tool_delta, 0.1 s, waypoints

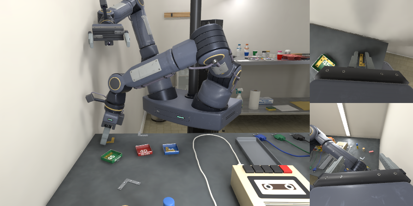R -152 25 734, 22 39 -89, -97 -1 -25, 110. L -197 365 691, -35 94 -4, -11 0 99, 20. Camera 379, -1 31 95, 100 3 0

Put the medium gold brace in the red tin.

R500499500 L499500501500500500480
